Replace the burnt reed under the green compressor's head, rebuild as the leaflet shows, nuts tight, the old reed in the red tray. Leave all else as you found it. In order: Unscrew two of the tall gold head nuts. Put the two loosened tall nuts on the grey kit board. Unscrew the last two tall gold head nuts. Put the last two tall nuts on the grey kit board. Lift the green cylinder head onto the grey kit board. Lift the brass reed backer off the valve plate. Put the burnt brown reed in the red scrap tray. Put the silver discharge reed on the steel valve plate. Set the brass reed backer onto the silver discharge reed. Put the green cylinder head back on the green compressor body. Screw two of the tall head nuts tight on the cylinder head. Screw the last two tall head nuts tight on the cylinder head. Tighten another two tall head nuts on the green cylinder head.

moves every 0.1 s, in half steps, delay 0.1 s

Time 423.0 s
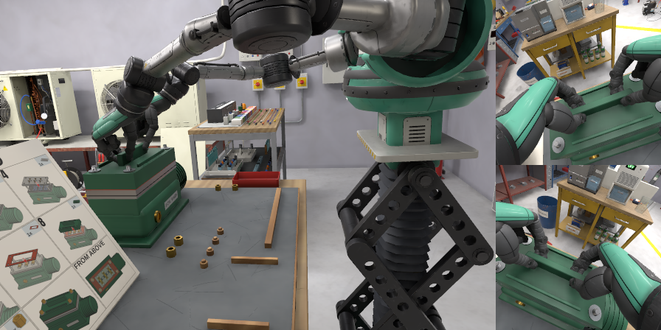C516 R431545462493593463401496511008t516535624i525558625m509557625r490543556l478542551e524506534 L427546440501594535599503490008t514465624i523443626m505442626r490457556l478459551e509485359

Rt500498500i501501500m499501500 Lt501501500i500498500m501499500
R508502501t500499499i500502499m499502499 Lt501501499i500498499m500498499
Rt500496500i500503499m499503499 Lt501504499i500496499m500497499
Rt500491500i499509499m499510499r500499502l500500503 Lt500508500i500491499m500491499r500501502l501502503
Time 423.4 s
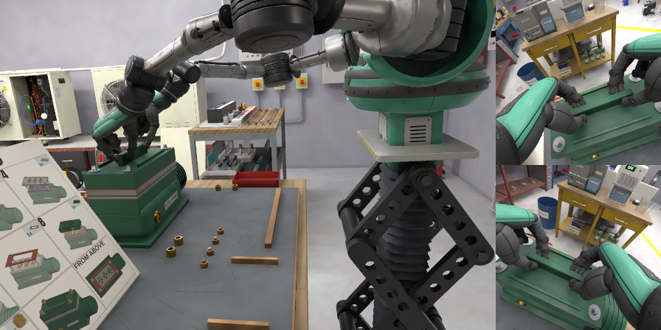C516 R431543462492593463401496510014t516532624i526561626m506561626r490543556l478542551e524506534 L428546440500594535599503490013t514467624i524439626m506439627r490457556l478459551e509485359

Rt500487501i499515499m500517500r500498506l501498505 Lt500513501i499485499m500485499r500502506l500502505
Rt499484501i498518500m501519500r500498504l501497505 Lt500515501i499484500m500484500r500502504l500501504
Rt499484500i498515500m501515500r500498506l501498504 Lt500517501i500484500m500484500r500502506l500501506
Rm501508500r500499505 Lt500512500i500490500m500491500r500501505
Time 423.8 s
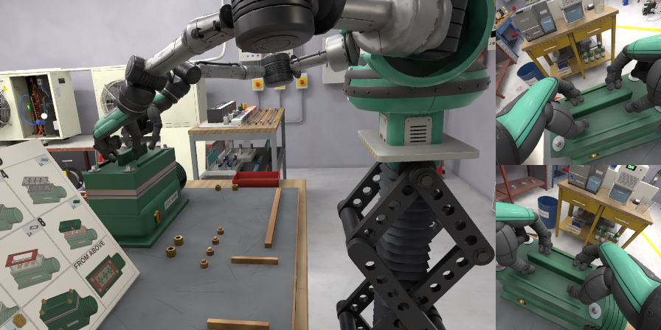C516 R432544462493593463401496510036t516522624i525573625m505573625r490542559l478541555e524506535 L428546440500594535599503490034t515477624i524428625m506427625r490459559l478461554e509485359

Rr500499505l500500502 Li500495500
Rt500498500r500500502l500500502
Rr500500501 Lr500500501
Lr500500501
